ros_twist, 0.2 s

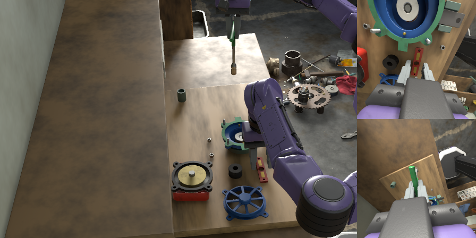R 452 -339 215, 0 0 -100, -99 17 0, 11. L 407 42 49, 0 0 -100, -100 -7 0, 32. Base. Camera 538 1027 982, 6 -78 -62, -100 -1 -7

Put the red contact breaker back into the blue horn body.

right_twist: {linear: {x: 0.000, y: 0.000, z: 0.000}, angular: {x: 0.00, y: 0.00, z: 0.00}}
right_gripper: {position: 0.000}
left_twist: {linear: {x: -0.002, y: -0.001, z: -0.048}, angular: {x: 0.00, y: 0.00, z: 0.00}}
left_gripper: {position: 0.032}
cmd_vel: {linear: {x: 0.000, y: 0.000}, angular: {z: 0.00}}
